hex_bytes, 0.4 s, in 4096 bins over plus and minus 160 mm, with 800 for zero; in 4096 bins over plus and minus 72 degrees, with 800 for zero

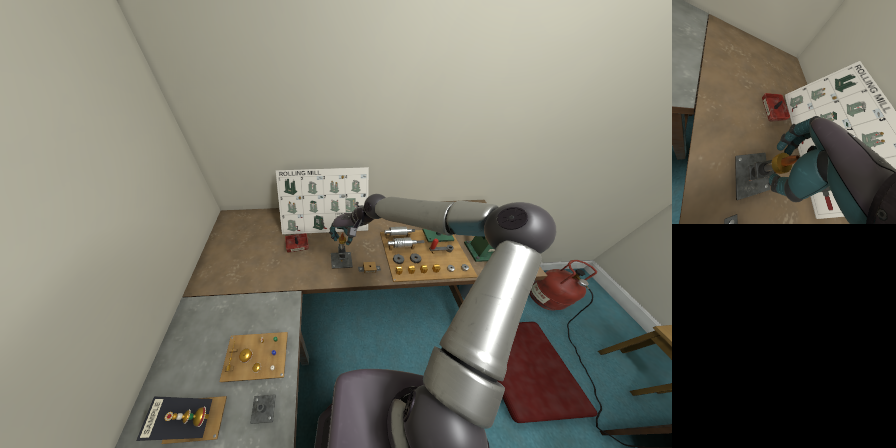R 24 656 561, 2 100 -1, -84 2 54, 35, tips 15 22 124, 23 72 125, 7 71 125, -10 40 66, -22 39 59. Base. Camera 1612, 0 71 70, 100 0 0

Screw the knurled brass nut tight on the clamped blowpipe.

7F17FE7F47FA7F62FFA35800800800800800800800800800800800800800800800800800800
